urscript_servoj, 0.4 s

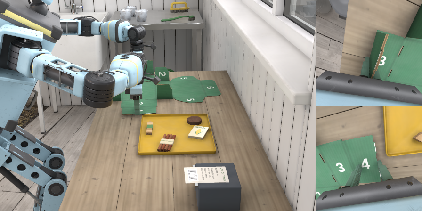R joints 104 49 -80 113 80 -87 74, 478 -210 19, 2 9 -100, -21 -97 -9, 47. L joints 109 39 -82 87 82 -88 35, 577 228 20, -1 -4 -100, -20 -98 4, 3. Torso joints 331. Base. Camera 204 -1667 669, 22 89 -40, 97 -25 -3
servoj([1.8204, 0.8632, -1.3908, 1.9709, 1.3884, -1.5109, 1.2960]) # right
rq_move(145) # right
servoj([1.9072, 0.6880, -1.4268, 1.5146, 1.4327, -1.5352, 0.6082]) # left
rq_move(249) # left
set_torso([0.331])
set_base([0.000, 0.000, 0.0000])

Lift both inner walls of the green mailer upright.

servoj([1.8399, 0.8732, -1.3365, 1.9909, 1.4493, -1.4970, 1.2890]) # right
rq_move(151) # right
servoj([1.9018, 0.6826, -1.4222, 1.5112, 1.4439, -1.5260, 0.6135]) # left
rq_move(255) # left
set_base([0.000, 0.000, -0.0001])
